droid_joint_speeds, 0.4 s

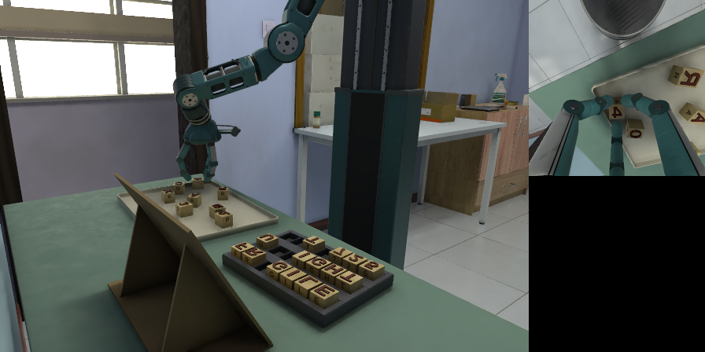R joints 37 20 52 -35 -92 -58, 326 -263 42, 0 0 -100, 90 44 0, 33, tips 0 -15 153, 14 8 153, -37 21 153. Torso joints 842. Base. Camera 960 600 332, -69 -68 -27, -70 71 1

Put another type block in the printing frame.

[0.00, 0.04, -0.14, 0.00, 0.08, 0.06, 0.78, 0.000, 0.000, 0.000, 0.000, 0.000, 0.000, 0.000, 0.000, 0.000, 0.000, 0.000, 0.000, 0.000]
